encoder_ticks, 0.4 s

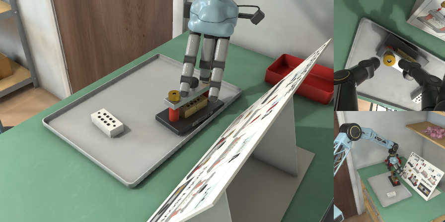R joints -12 49 -17 80 16 54 79, 847 22 110, -1 -1 -100, 5 -100 1, 37, tips 0 -31 176, 30 122 159, 0 29 178, -30 125 157. Torso joints 518. Camera 968 -665 538, -24 74 -63, 95 31 0
1909,2610,1854,2957,2226,2658,2941,37,0,-31,176,30,122,159,0,29,178,-30,125,157,518

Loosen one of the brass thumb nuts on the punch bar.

1911,2622,1856,2959,2230,2644,2940,37,0,-31,176,30,125,157,0,29,179,-30,126,156,518
